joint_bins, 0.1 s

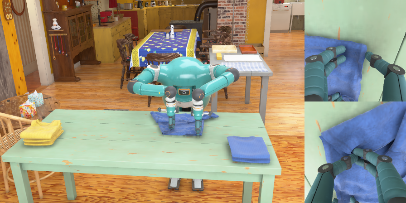R joints 113 44 -69 84 89 -94 -115, 565 -55 803, -1 0 -100, -100 1 1, 0, tips 0 -2 141, 12 4 144, -12 6 145. L joints 130 48 -99 72 -70 79 49, 611 110 806, -3 1 -100, 100 0 -3, 40, tips 0 29 145, 12 -28 147, -12 -28 147. Torso joints 325. Base. Camera 2356 140 1661, -92 -16 -35, -15 99 -4

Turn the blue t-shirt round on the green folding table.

128 128 128 128 128 127 128 0 128 128 128 128 128 128 128 128 128 128 128 128 128 128 128 128 81 128 128 128 128 128 128 128 128 128 128 128 128 128
